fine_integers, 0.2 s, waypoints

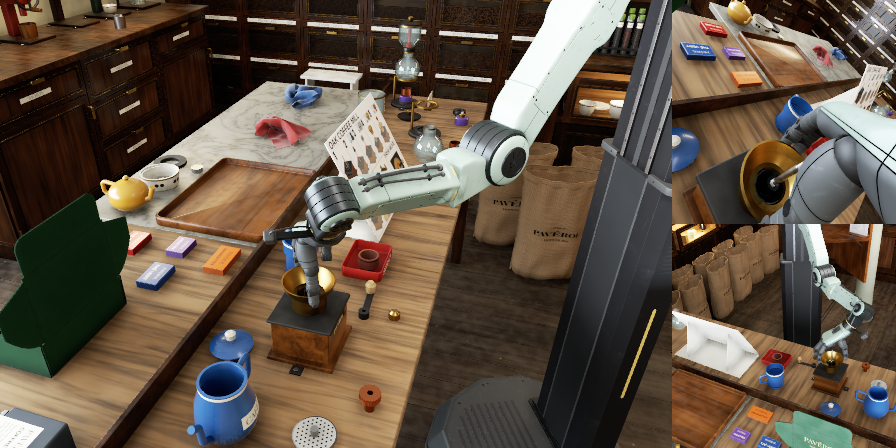R 639 123 167, 2 0 -100, 7 -100 0, 98, tips 19 -3 149, 31 115 150, 8 114 150, -14 52 67. Base. Camera 697 994 817, -11 -85 -52, -99 13 0
63875,12276,16668,-31359,-1042,-250,9774,1900,-272,14870,3063,11461,15029,792,11364,14977,-1426,5222,6719,0,0,0

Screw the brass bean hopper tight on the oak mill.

63927,12167,16658,-31290,2978,-120,8302,2124,1150,15047,3070,10884,15102,818,10815,14981,-1430,5230,6722,2,0,-2
